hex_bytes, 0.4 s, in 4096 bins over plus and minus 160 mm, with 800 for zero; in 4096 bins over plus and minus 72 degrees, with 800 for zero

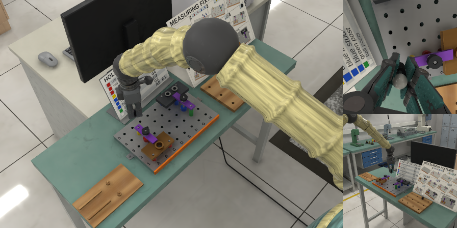R -163 1096 862, 1 100 0, 26 0 -97, 13. Camera 1212, -2 79 61, 100 3 0

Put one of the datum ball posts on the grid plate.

5A48EBA05800800800FFF
